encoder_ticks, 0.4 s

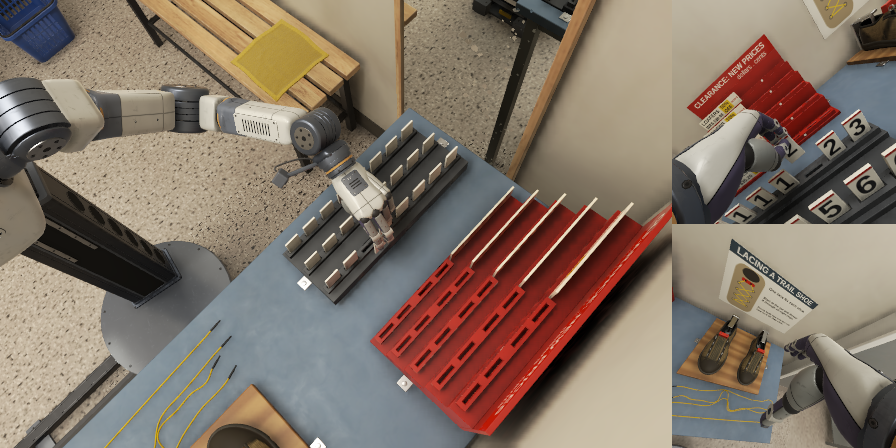R joints 125 18 -83 94 -91 97 -104, 497 6 507, 0 0 -100, 100 0 0, 96, tips 15 -12 123, 21 106 124, 4 106 125, -13 107 122, -28 104 102. L joints -22 33 47 101 73 -51 -36, 417 587 100, 42 2 -91, -90 -4 -43, 0, tips 20 -60 115, 23 -73 128, 3 -68 129, -9 -33 67, -20 -33 62. Torso joints 722. Base. Camera 713 439 990, -37 10 -92, 55 82 -13
3470,2255,1107,3120,1008,3149,863,96,15,-12,123,21,106,124,4,106,125,-13,107,122,-28,104,102,1795,2428,2585,3200,2878,1465,1636,0,20,-60,115,23,-73,128,3,-68,129,-9,-33,67,-20,-33,62,722,0,0,2048

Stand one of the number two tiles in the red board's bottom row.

3470,2255,1107,3121,1008,3149,863,96,15,-12,123,21,106,124,4,106,125,-13,107,122,-28,104,102,1964,2529,2472,2971,2910,1489,1562,0,20,-63,113,23,-71,128,3,-65,129,-10,-33,67,-19,-34,63,722,0,0,2048
